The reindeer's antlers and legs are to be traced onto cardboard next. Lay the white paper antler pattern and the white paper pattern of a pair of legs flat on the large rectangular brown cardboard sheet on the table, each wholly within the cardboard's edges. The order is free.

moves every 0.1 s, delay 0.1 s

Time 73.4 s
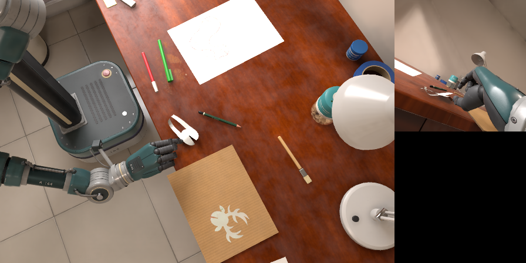C573 R479718304577549541547413516010t515529624i515564625m506544574r490540566l479539560e361680291

R513490512490493508500e510489489
R519495517491496510500e513493490
R519501517493499509500e515495490
R515506513495500508500e514498492
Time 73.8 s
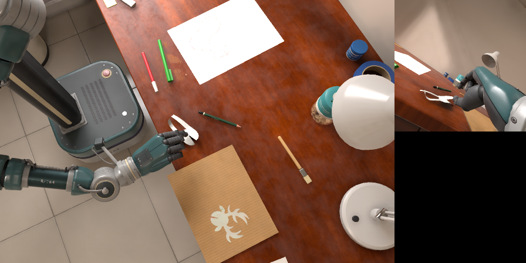C573 R484715308568562540553421531010t515529624i515564625m506544574r490540566l479539560e364676287

R508510508e509503497
R504511504499500502500e505510502
R500512501e502513505
R500511501e501513505
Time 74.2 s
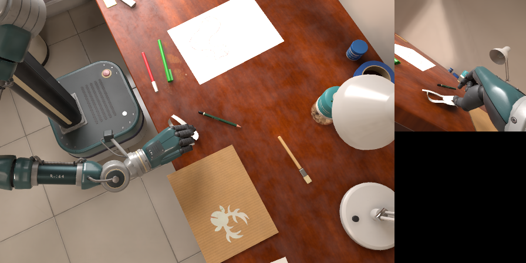C573 R488719312563568538559427535010t515529624i515564625m506544574r490540566l479539560e368677285

R500509501e501511505
R500507501e501510505
R500505501e500508505
R500504501e501508504
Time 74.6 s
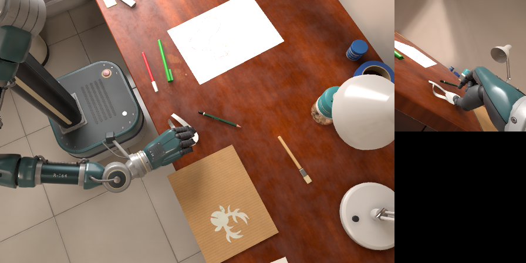C573 R488723312563568538559427535009t515530624i515564625m506544574r490540566l479539560e368682288

hold
Rt500495501
R501500501
R501498501t499493502
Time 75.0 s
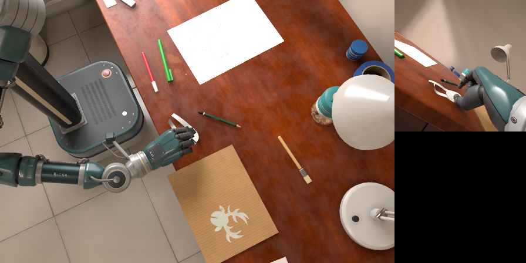C573 R487723312563568538559427535006t516533623i515564625m506544574r490540566l479539560e368683289

R501497502t499493502
R500496501t499493502
R500495501t499494501
R500494501e499501501
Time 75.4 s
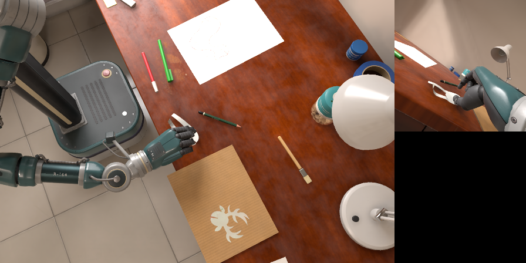C573 R488722312563568538559427535010t515529625i515564625m506544574r490540566l479539560e368683288

R500492501e499502502
R499489501t500502499e497501502
R497486500t501504499e495499502
R492485498e491500505
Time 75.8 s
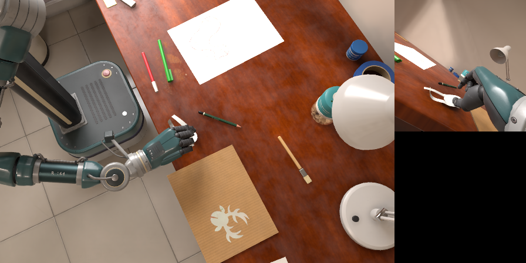C573 R487719312563568538559427535013t515526625i515564625m506544574r490540566l479539560e366682289

R485486497t500502500e484501510
R479489499e480502513
R484494500e486502510
R493497501
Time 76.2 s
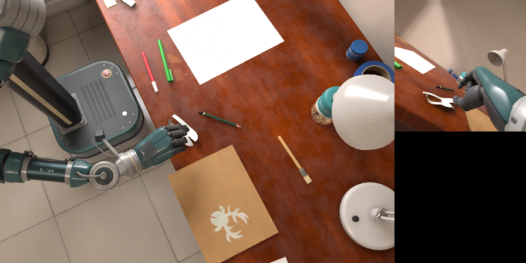C573 R482714310563568537559427535010t515529624i515564625m506544574r490540566l479539560e360682292

hold
hold
hold
hold
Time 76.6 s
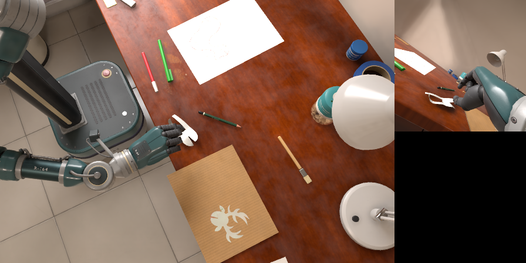C573 R480713310563568538559427535010t515529624i515564625m506544574r490540566l479539560e359682293

R501501499503501500500
R501503496506503500500e500515509
R500506491511506500500e499523516
R500507489514507500500e499525518
R500508488515508500500e500520516
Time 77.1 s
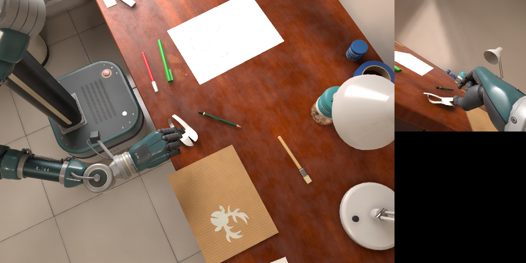C573 R480714309564565540560424526010t515529624i515564625m506544574r490540566l479539560e358687297

R501508490514507500500
R501511494510505500500
R502514498506503500500
R503514501
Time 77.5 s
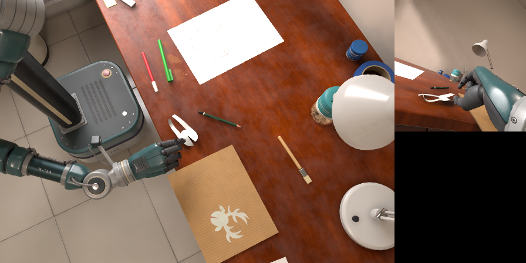C573 R481717304568557546561421506010t515529624i515564625m506544574r490540566l479539560e358694302

R504512503
R506507506
R507504507
R508500507
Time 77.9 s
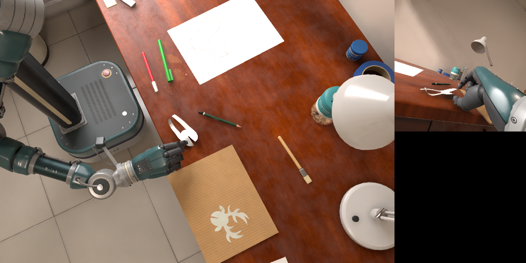C573 R482722305569556546561421504010t515529624i515564625m506544574r490540566l479539560e360697304

R507500507
R507500507
R506500506
R504500504
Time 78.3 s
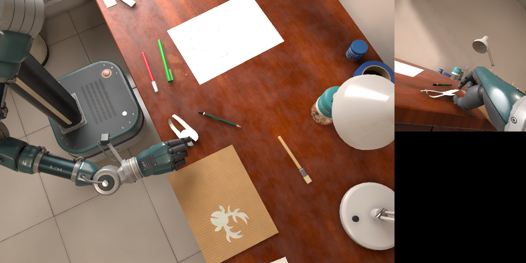C573 R485722308569556546561421504010t515529624i515564625m506544574r490540566l479539560e362698303

hold
Rt500499500
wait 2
R502500501
R504500502
R505500502
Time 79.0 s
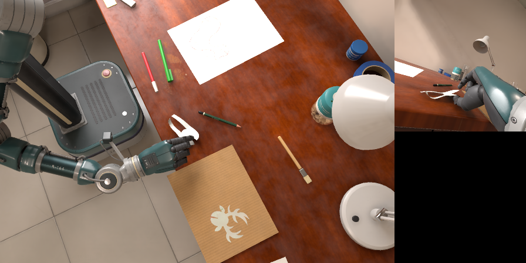C573 R486723308569556546561421504010t515529624i515564625m506544574r490540566l479539560e362698303

R504500502
Rt500498500
hold
R501500501
